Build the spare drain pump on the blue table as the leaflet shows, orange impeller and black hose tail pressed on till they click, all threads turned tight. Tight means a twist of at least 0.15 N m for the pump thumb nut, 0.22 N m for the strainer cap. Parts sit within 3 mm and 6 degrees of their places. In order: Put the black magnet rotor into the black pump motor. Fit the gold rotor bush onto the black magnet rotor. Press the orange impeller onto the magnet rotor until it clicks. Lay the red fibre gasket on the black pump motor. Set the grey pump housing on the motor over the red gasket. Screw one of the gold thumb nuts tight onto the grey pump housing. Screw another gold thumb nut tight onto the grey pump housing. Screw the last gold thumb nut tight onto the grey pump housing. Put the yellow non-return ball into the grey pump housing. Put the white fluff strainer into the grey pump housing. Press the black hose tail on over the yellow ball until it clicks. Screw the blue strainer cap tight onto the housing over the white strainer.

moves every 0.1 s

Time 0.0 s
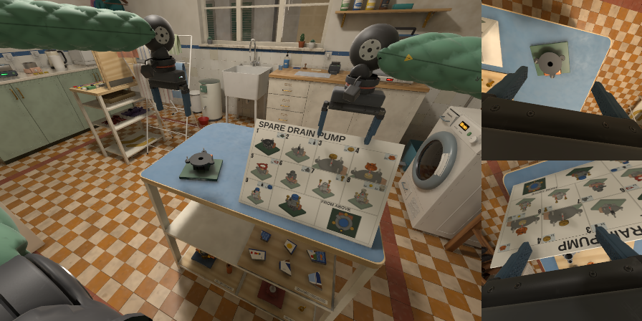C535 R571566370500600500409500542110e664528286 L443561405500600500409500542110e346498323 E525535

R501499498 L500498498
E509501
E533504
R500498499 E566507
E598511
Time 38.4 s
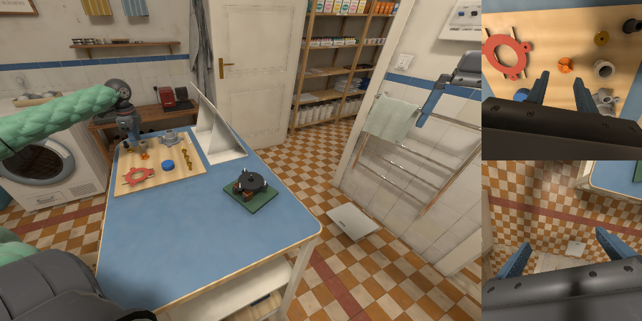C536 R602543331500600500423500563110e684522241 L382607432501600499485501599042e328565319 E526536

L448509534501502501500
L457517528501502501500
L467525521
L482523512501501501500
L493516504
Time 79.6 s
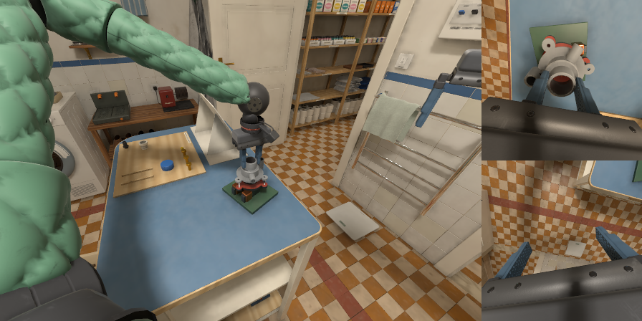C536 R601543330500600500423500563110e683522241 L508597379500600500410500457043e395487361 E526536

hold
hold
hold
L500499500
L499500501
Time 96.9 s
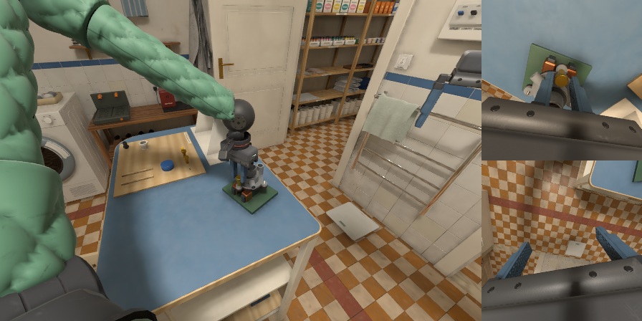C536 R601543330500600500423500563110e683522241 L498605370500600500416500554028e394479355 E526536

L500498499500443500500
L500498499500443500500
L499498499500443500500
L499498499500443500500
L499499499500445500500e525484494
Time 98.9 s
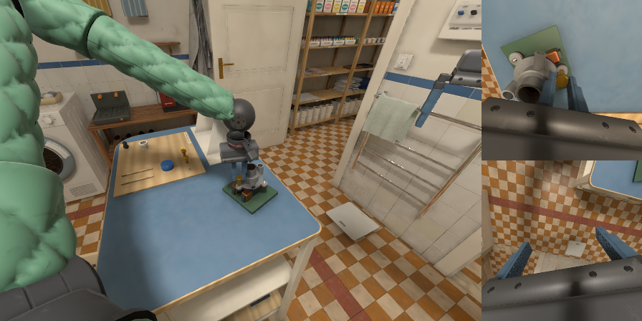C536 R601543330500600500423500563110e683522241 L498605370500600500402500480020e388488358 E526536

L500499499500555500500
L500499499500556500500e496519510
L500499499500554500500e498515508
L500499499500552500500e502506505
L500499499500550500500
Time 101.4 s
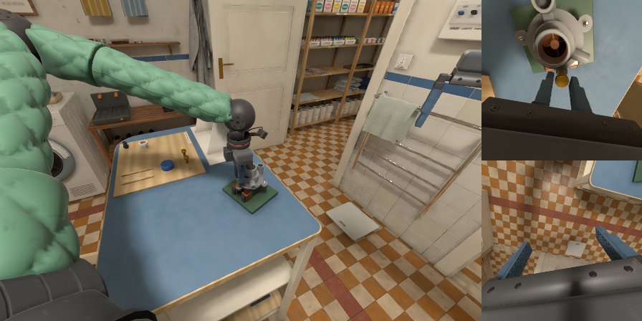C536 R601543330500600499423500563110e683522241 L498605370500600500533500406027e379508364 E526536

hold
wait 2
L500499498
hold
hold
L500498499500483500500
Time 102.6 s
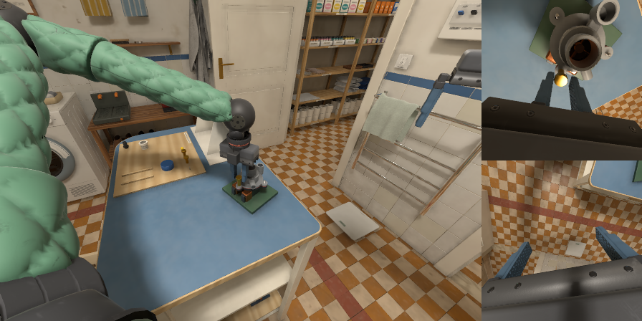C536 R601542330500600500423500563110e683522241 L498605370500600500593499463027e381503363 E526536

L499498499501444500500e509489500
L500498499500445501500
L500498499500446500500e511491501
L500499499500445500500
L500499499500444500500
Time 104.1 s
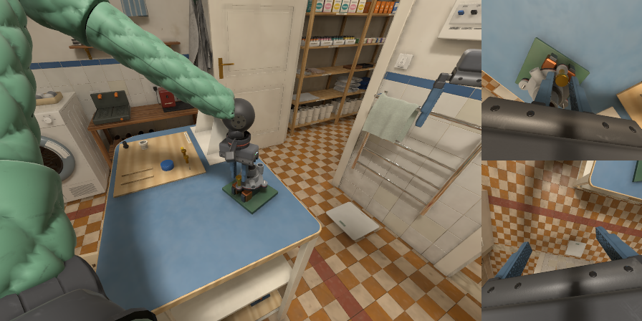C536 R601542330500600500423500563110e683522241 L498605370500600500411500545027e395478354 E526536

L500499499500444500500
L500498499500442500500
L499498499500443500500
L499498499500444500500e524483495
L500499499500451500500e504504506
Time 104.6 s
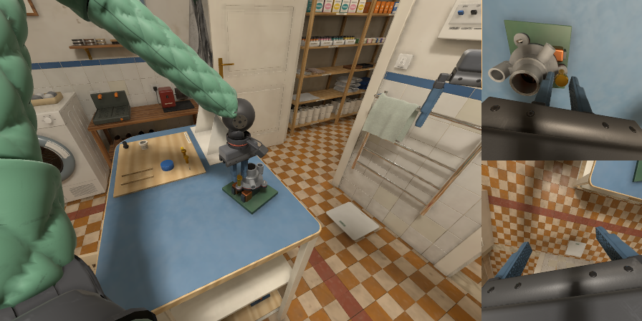C536 R601543330500600500423500563110e683522242 L498605370500600500424500435027e406465348 E526536

L499499500500461500485e486523515
L498500500500479500500e488521514
L498499500500492500500
hold
hold
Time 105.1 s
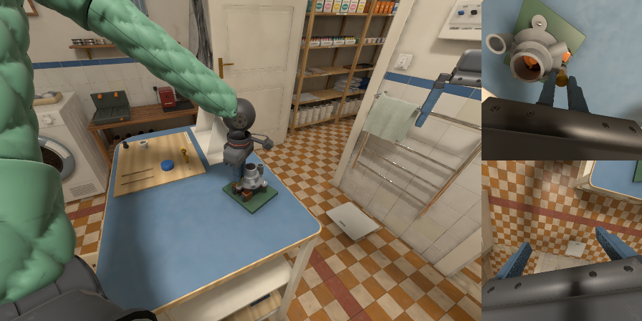C536 R601542330500600500423500563110e683522241 L499605370500600499454500411020e401470351 E526536

L499499499501501500500
hold
hold
L499499499500502500500e500508507
L499500499500513500500e484528517
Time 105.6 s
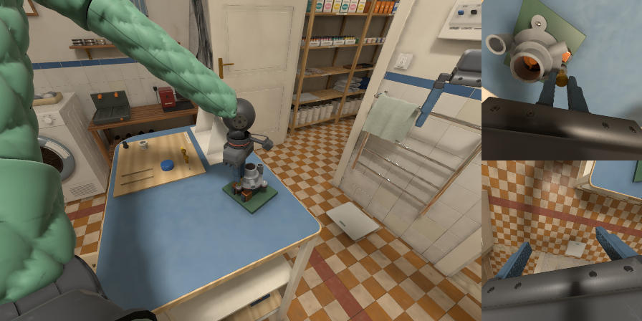C536 R601542330500600500423500563110e683522241 L498604370500600500453500412020e400471351 E526536

L499500499500526500500e471547524
L499499499500540499500e475544521
L499500499499550499500
L500500499500555500500e492524513
L500500499500554500500
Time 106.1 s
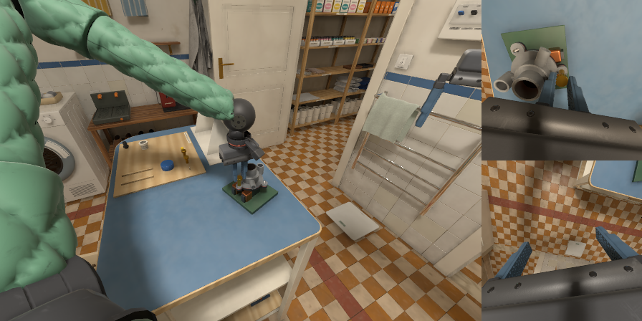C536 R601542330500600500423500563110e683522241 L498605370500600500405500470020e388488358 E526536

L500500500500555500500
L500500500500555500500
L500500500500554500500
L501500499500551500500
L501500499500552500500
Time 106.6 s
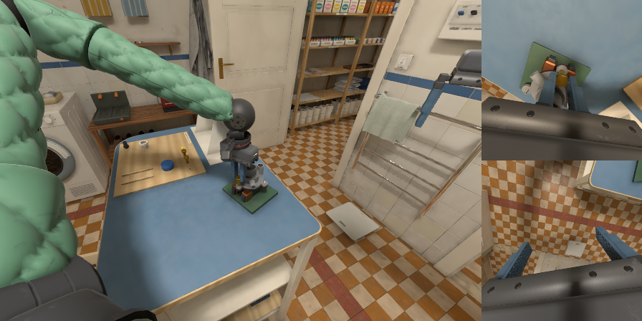C536 R601543330500600500423500563110e683522241 L498605370500600500423500564020e385495360 E526536

L501500499500554500500
L501500499500555500500
L501500499500555500500
L501500499499556500500e500515508
L501500498499555500500
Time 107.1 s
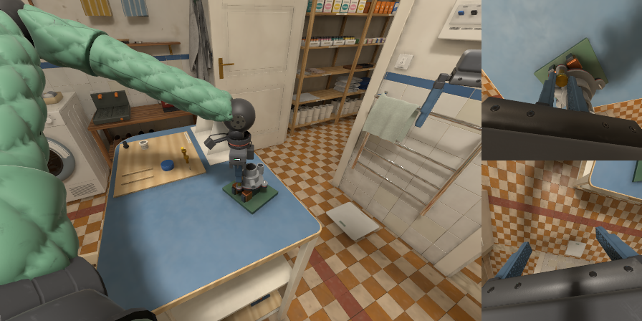C536 R601542330500600500423500563110e683522241 L498605370499600500516500599020e382500362 E526536

L502500498499556499500
L502500498500556499500e500513507
L501500498500556499500
L501500498500555499500e501511505
L501500497500554500500e502512506
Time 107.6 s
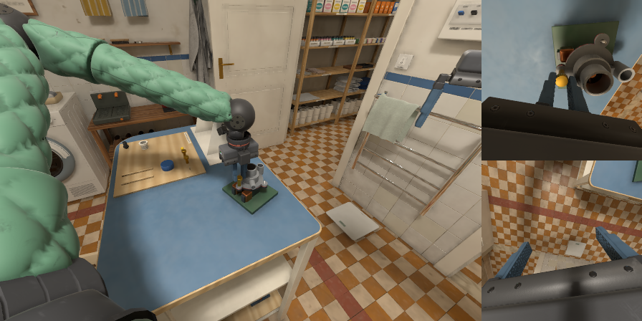C536 R601543330500600500423500563110e683522241 L498605370500600500590500545020e380506363 E526536

L501500497500555500500
L501500497499555500500
L501500497499555500500e502510506
L501500497499555500500
L500500497499555500500
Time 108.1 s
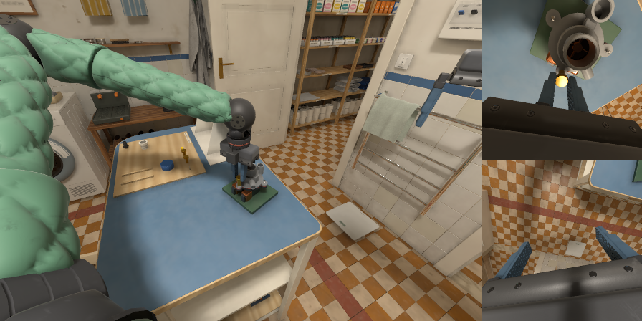C536 R601542330500600500423500563110e683522241 L498604370500600500579500438020e379510364 E526536

L500500497499548500500e506496503
L500500498499537500510e508492502
L500500498500522500507
L500500498500508500500
hold
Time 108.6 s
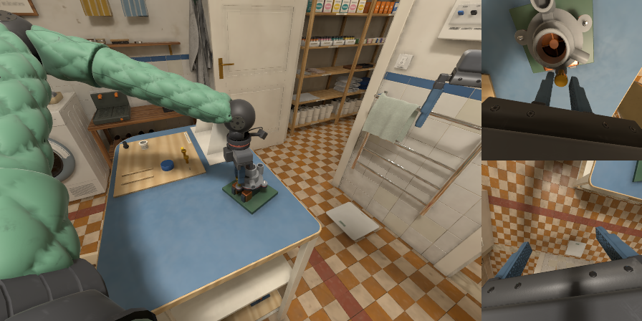C536 R601543330500600500423500563110e683522241 L498605370500600501533501406027e379508364 E526536

hold
hold
L500498499500483500500
L500498499500465500500
L500498498500454500500e507495502
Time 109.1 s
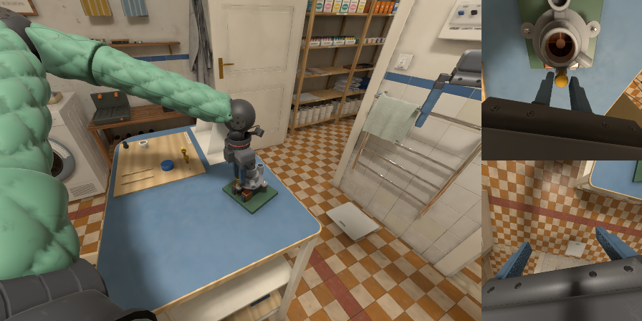C536 R601543330500600500423500563110e683522241 L498605370500600500549500413027e380507363 E526536

L499499498500448500500
L499499499500445500500
L500498499500444500500e509491501
L500498499500445500500
L500499499500446500500
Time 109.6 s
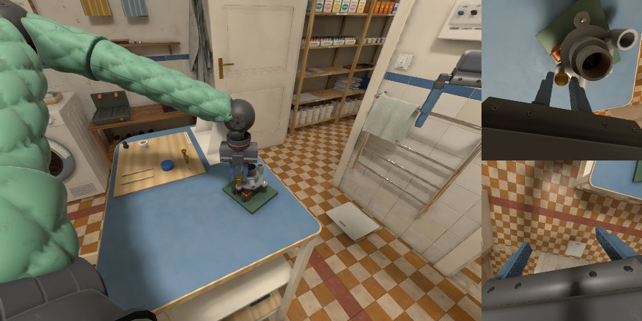C536 R601543330500600500423500563110e683522241 L498605370500600500600500504027e381502362 E526536

L500499499500445500500e511490501
L500498499500445501500
L499498499500444501500e511491501
L500498499500445500500
L500499499500444500500
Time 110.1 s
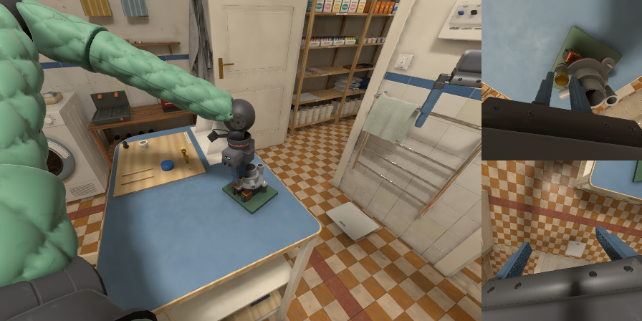C536 R601543330500600500423500563110e683522241 L498605370500600499545500589027e384496361 E526536

L500499499500446500500
L499499499500445500500e513487499
L499498499500444500500
L500498499500445501500
L500498499500446501500e516485498
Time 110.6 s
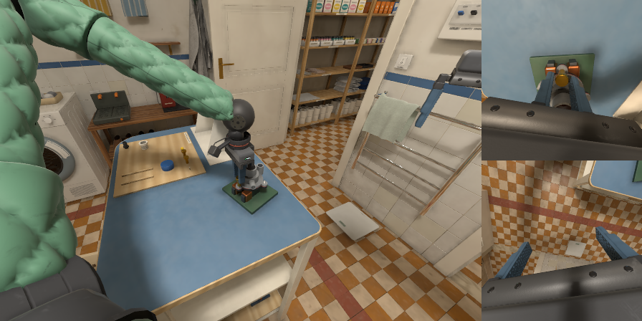C536 R601543330500600500423500563110e683522241 L498605370500600499445501584027e390486358 E526536

L500499499501446500500
L499499499501445500500
L499498499500445500500
L500498499500445500500
L500498499500442500500
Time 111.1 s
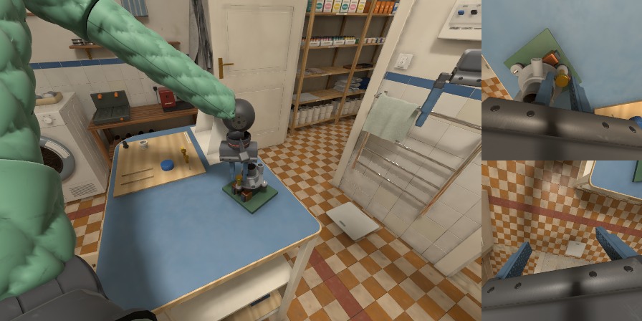C536 R601542330500600500423500563110e683522241 L498605370500600500400500494027e398475353 E526536

L500498499500442500500
L499499499500444500500e521484496
L499499499500451500500e500507507
L499499499500460500485e484526516
L498500500500477500500e488523514
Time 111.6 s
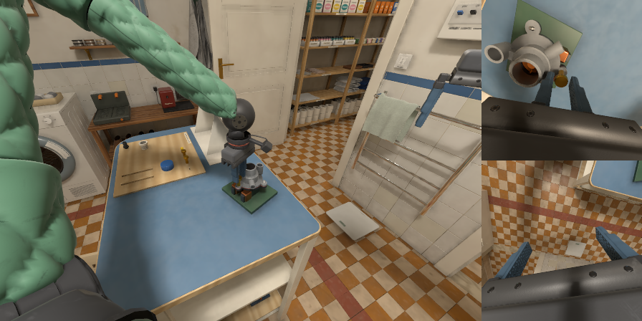C536 R601543330500600500423500563110e682522242 L498605370500600499442500418027e399472352 E526536

L498499500
hold
hold
hold
L498499500501501500490
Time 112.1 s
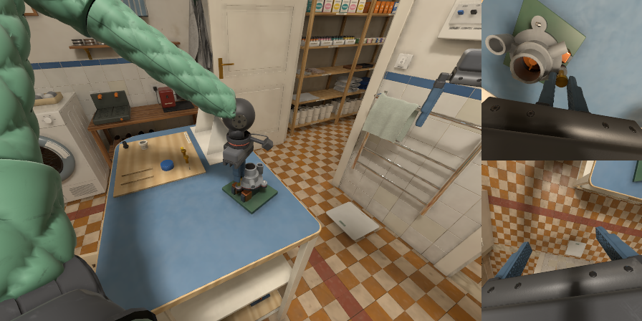C536 R601542330500600500423500563110e683522241 L498605370500600499454500411020e398474353 E526536

hold
hold
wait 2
L498499500500513500500e494517512
L498499500500528500500
L498499500500540500500
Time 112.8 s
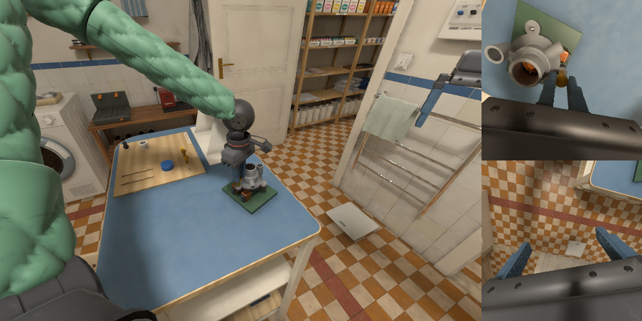C536 R601543330500600500423500563110e683522241 L498605370500600500442500419020e394478355 E526536

L499499500500550500500e492523512
L499499500501555500500
L499499500500556500500
L500499501500556500500e495520511
L500499501500555500500
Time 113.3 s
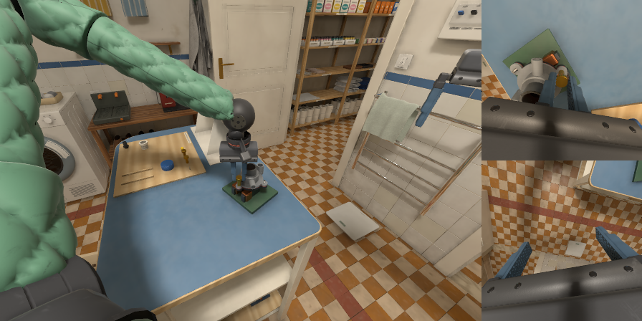C536 R601542330500600500423500563110e683522241 L498605369500600499401500511020e388489358 E526536

L500499501501555499500
L501499500501556499500e497517509
L501499500500556500500
L502499500500556499500
L502499499500557499500e498516508
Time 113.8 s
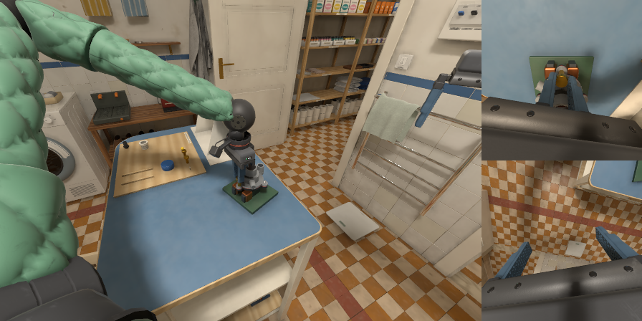C536 R601543331500600500423500563110e683522241 L498605370499600500459500591020e384496361 E526536

L502499499500556499500
L502499499500556499500e499515507
L502499498500556499500
L502500498499556499500e500514507
L502500498499555499500
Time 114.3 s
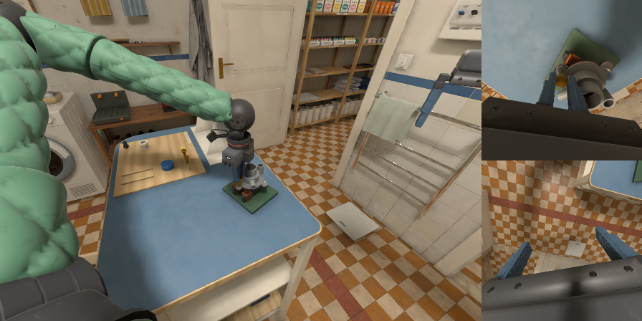C536 R601543330500600499423500563110e683522241 L498605370499600500550500587020e381503362 E526536

L502500497499555499500e501511506
L502499497499556500500e502512507
L502500497499555500500
L502500496499556500500
L501500496500555500500e502510506
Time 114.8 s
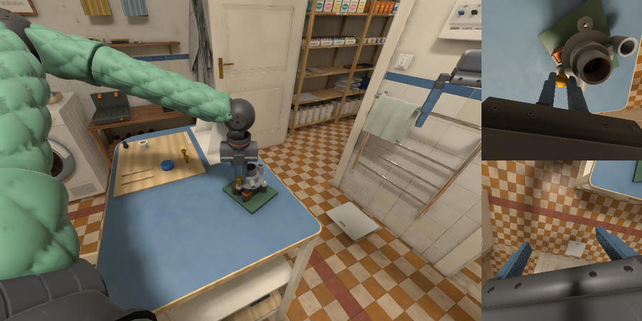C536 R601543330500600500423500563110e683522241 L498605370500600500600500491020e379508363 E526536

L501500496500556500500e501512506
L500500496499556500500e504511506
L500500496499554500500e504505505
L500500497499545500500e507498503
L499500497499534501510
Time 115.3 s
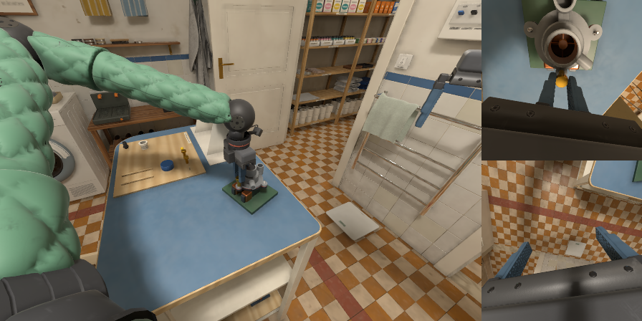C536 R601543330500600500423500563110e683522241 L498605370501600500548500413020e378511364 E526536

L499499497499519501508
L499499498500507500500
L500499499
hold
hold
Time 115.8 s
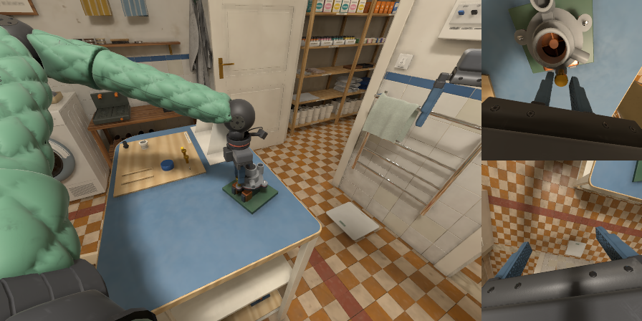C536 R601542330500600500423500563110e683522241 L498605370500600500533500406028e378510364 E526536

hold
hold
L500498499500491500500
L500498499500480500500
L500499499500465500500e506497503
L500499499500451500500
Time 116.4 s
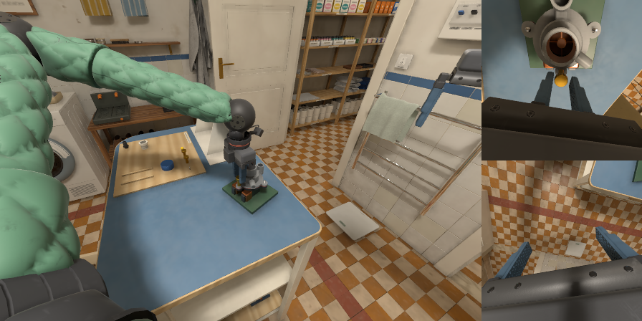C536 R601542330500600500423500563110e683522241 L498605370500600500552500414028e379509364 E526536

L499499499500445500500e507493501
L500498498500445500500
L500498498500445500500e508492501
L500498499500445501500
L500499499500445501500e509493503
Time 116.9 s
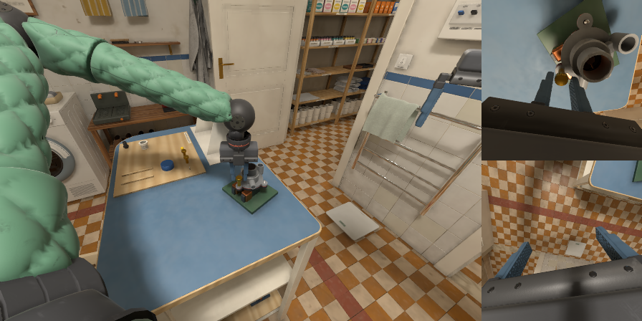C536 R601542330500600500423500563110e683522241 L498605370500600500599500511028e381504363 E526536

L500499499500445500500
L499499499500445500500
L499498499500445500500e510490500
L500498499500445500500
L500499499500445501500e511490501
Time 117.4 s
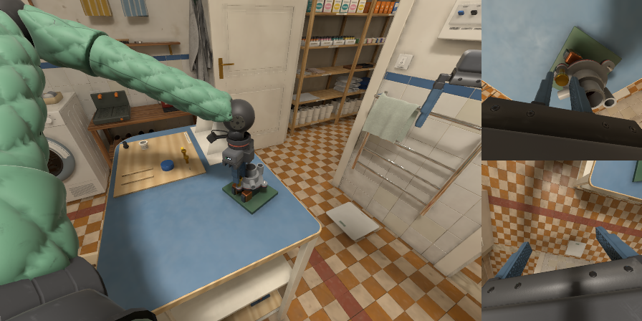C536 R601543330500600500423500563110e683522241 L498605370500600500540500591028e383499361 E526536

L500499499500445501500
L500498499501445500500
L500498499501444500500e511487499
L499499499500446500500
L499499499500446500500
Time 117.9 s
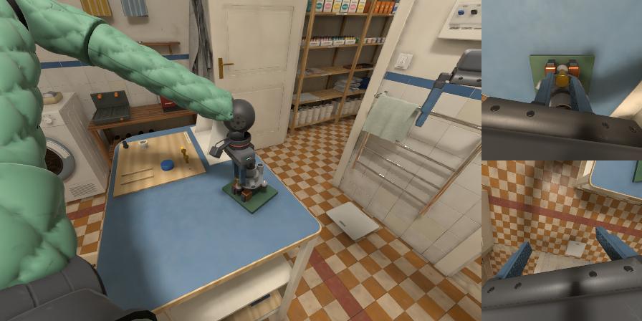C536 R601542330500600500423500563110e683522241 L498605370500600500440500580028e387491359 E526536

L500498499500446500500
L500498499500445500500e514486499
L500498499500445500500
L499499499500446500500
L499499499500446500500
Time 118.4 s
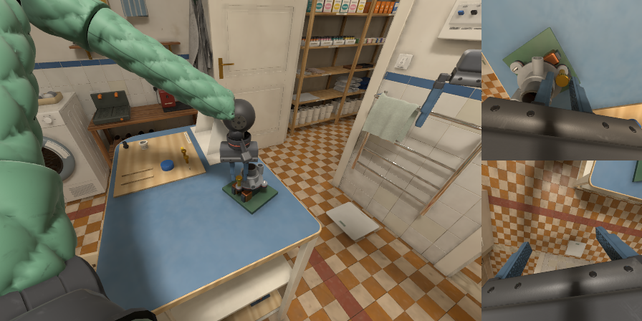C536 R601543330500600500423500563110e683522241 L498605370500600500401500489028e393481356 E526536

L500498499500445500500e519482496
L500498499500443500500
L499498499501444500500e523481495
L499499499501457500500e510497502
L500499499500472500484e495515510
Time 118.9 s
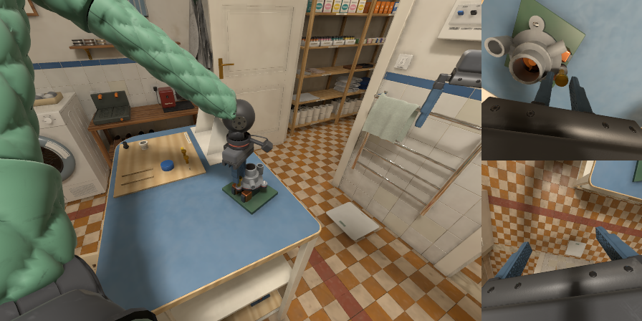C536 R601543330500600500423500563110e683522242 L498605370500600500455500411028e400472352 E526536

L499499500500486500500e493517511
L498499500500495500500
hold
hold
hold
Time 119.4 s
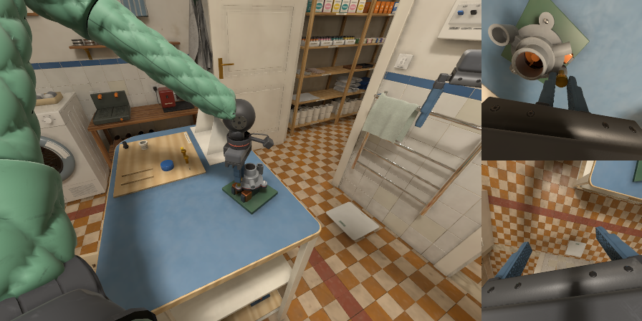C536 R601543330500600500423500563110e683522241 L498605370500600500467500406020e397475353 E526536

hold
L498499499500512500500e491521512
L498499499500525500500e484531516
L498499500500539500500
L499499500500550500500e492523512
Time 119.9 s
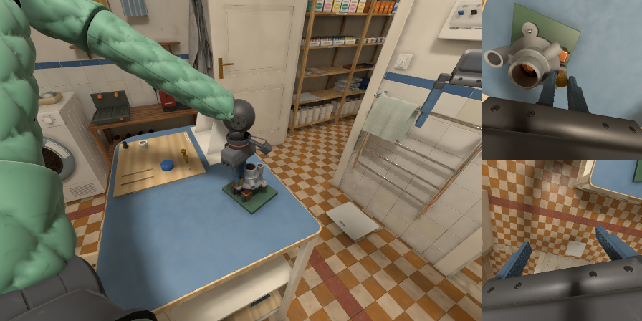C536 R601543330500600500423500563110e683522241 L498605369500600500429500429020e391483356 E526536

L499499500500554500500
L499499500500555500500
L500499500500556500500e496518510
L500499500500556500500
L500499500500553500500
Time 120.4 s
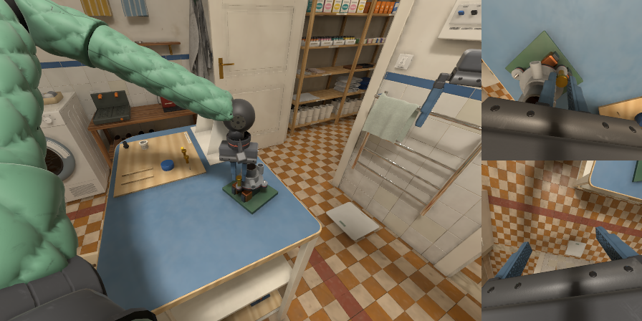C536 R601542330500600500423500563110e683522241 L498605369500600499401500514020e386493360 E526536

L501499500500552500500e502508507
L501499500500552500500
L501499500500555499500
L502499500500556499500
L502499500500555499500
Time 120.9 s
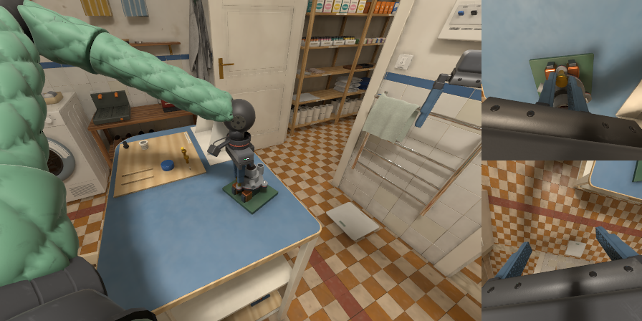C536 R601543331500600500423500563110e683522241 L498605370499600499458500591020e384498361 E526536

L502499499500556499500e499515507
L503499499500556499500
L503500498500555498500
L503500498499556499500e499513507
L502500498499556499500
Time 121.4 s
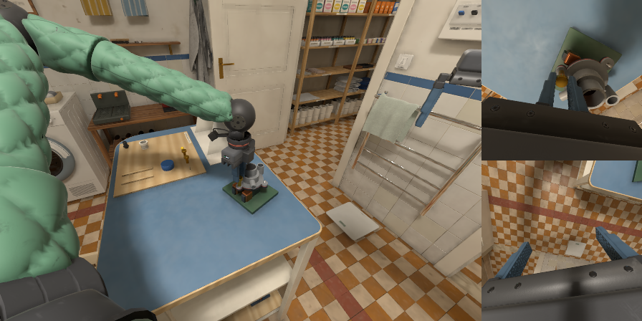C536 R601542330500600500423500563110e683522241 L498605370499600500566500575020e381503363 E526536

L502499497499555499500e500513506
L502499497500546499500
L502499497500535499500
L502499496499532500500e504507506
L502500496499533500500
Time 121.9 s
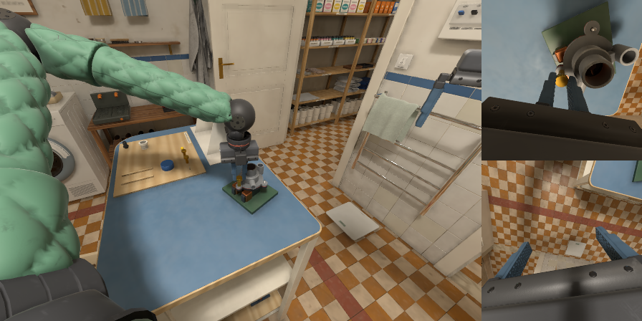C536 R601542330500600500423500563110e683522241 L498605370500600500600500510020e380507363 E526536

L501499497499534500500e506498503
L501499497499536499500
L501499497500536500500
L501499498500535500500
L501499498500536500500
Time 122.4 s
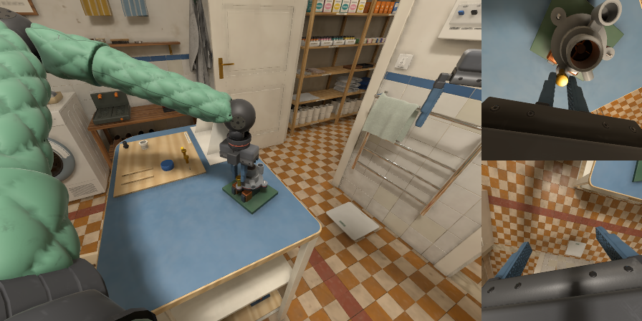C536 R601542330500600500423500563110e683522241 L498605370499600500589501454020e380507364 E526536

L501499498500536499500e508492501
L501499498500536499500
L501499498500535500500
L501499498500524500500
hold
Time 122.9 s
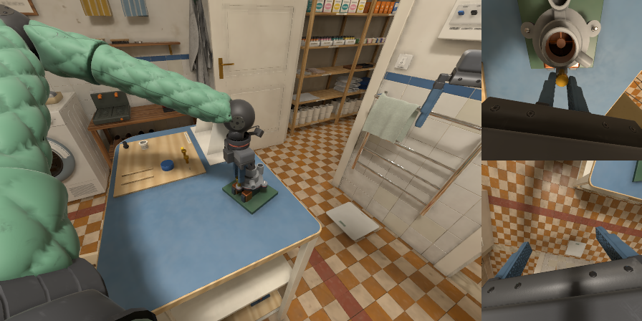C536 R601543330500600500423500563110e683522241 L498605370500600500549500413020e380506363 E526536

L501499498500503500500
hold
L501499498500501500510
L501499498500501500508
hold
hold
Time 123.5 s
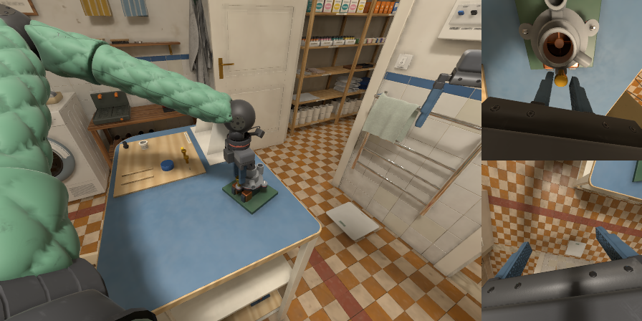C536 R601543330500600500423500563110e683522241 L498605370500600500547500411028e380506363 E526536

L500498499
L499492499
L499484499
L496477500500499500500
L490473501500496500500
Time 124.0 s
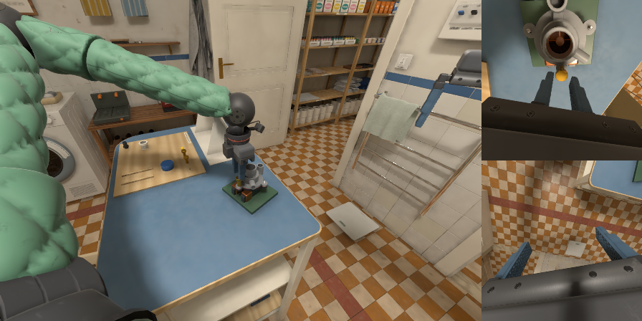C536 R601543330500600500423500563110e683522241 L498600370500600500547500412028e378504361 E526536

L476477506500489500500e475507486
L462486511500481500500e465519482
L454495516500470500500
L453501519500461500506
L455504521500455501500
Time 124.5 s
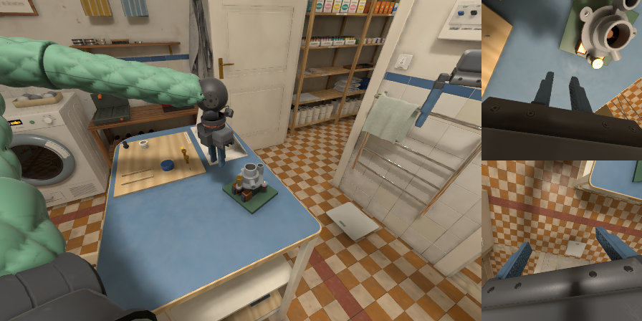C536 R601542330500600500423500563110e683522241 L478594377501600500581499441032e357514349 E526536

L459505524500453501500e473525483
L461505527500452501500e478525486
L462506530500450501500e482522488
L465505533501450501500e487516491
L467505535500451501500e493511495
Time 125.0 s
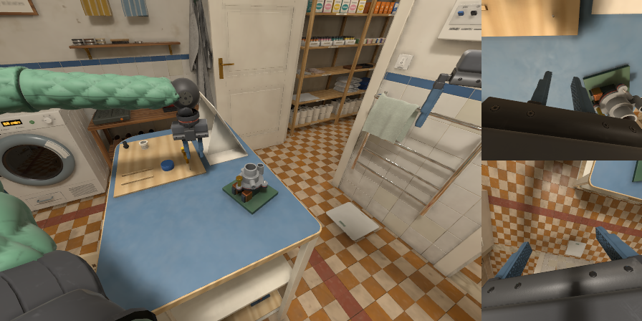C536 R602543331500600500423500563110e684522241 L459597390501600499598499519034e343528338 E526536

L470505538500451501500e498504499
L474507539501453501500e504498504
L477511540501454501500e507496508
L479515540500455501500e511493512
L484522534500463501500
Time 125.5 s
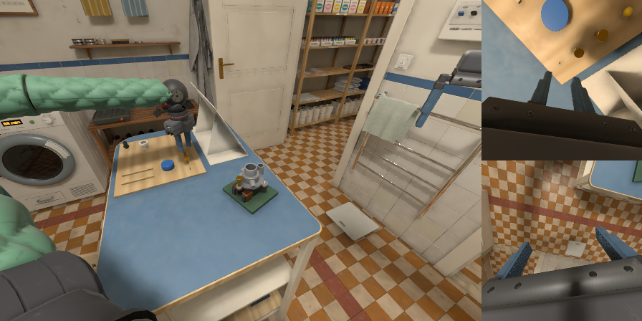C536 R602543331500600500423500563110e684522241 L442604414501600499537501593034e343531338 E526536

L489529527501471501500
L494527516501481501500
L498519505501491500500
L500510500
L500502499501499500500
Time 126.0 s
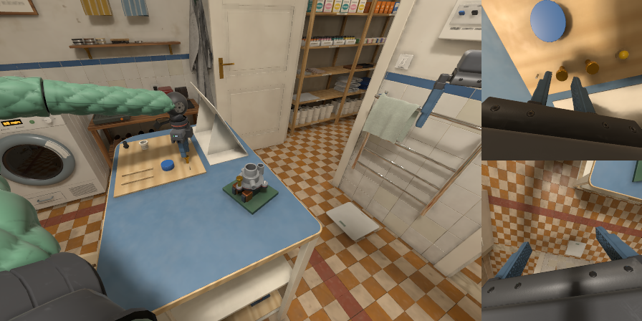C536 R602543330500600499423500563110e684522241 L439616422500600499506501600034e346530342 E526536

hold
hold
hold
hold
L500503498
L500508498
